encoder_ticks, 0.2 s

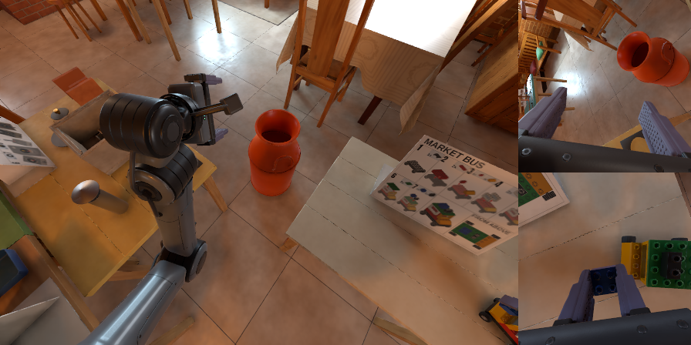R joints 43 122 -110 103 -10 -1 -54, 88 -739 120, 21 -27 -94, -78 -62 0, 31. L joints 35 -9 -17 126 5 -110 100, 540 74 481, 74 -27 -61, -64 -2 -77, 94. Torso joints 426. Base. Camera 222 -3 798, 44 -2 -90, -5 -100 0
2542,3431,802,3215,1930,2042,1434,31,2451,1941,1853,3483,2110,793,3191,94,426,0,0,2048

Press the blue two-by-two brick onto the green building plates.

2541,3473,793,3183,1927,2100,1443,0,2452,1942,1853,3482,2110,793,3192,94,425,0,0,2048
